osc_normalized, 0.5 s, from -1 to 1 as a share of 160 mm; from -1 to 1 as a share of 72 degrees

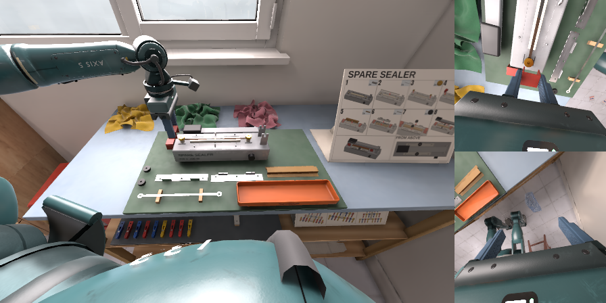R 337 -341 305, 0 1 -100, 0 -100 -1, 110. L 442 312 128, 1 0 -100, -94 -33 -1, 33. Base. Head 18 45. Camera 107 25 437, 67 22 -71, 31 -95 0

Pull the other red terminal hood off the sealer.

[0.000, 0.000, 0.000, 0.000, 0.000, 0.000, -1.00, -0.159, 0.184, -0.433, -0.002, 0.005, 0.000, 0.99, 0.000, 0.000, 0.000, 0.000, 0.000]
